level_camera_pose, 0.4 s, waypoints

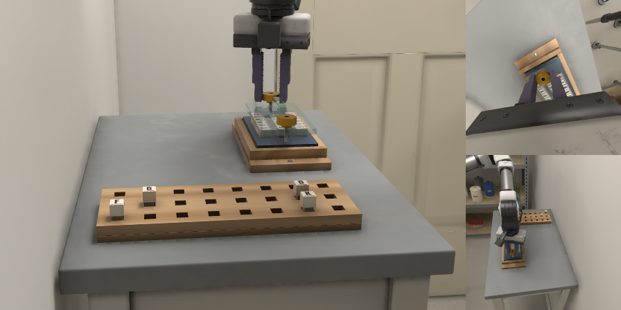R 59 240 1081, 0 100 0, 98 0 -17, 27. Base. Camera 1168, 0 30 95, 100 0 0
R515560520500600500598500483027 B500500500

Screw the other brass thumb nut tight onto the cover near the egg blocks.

R515560520500600500572500430000
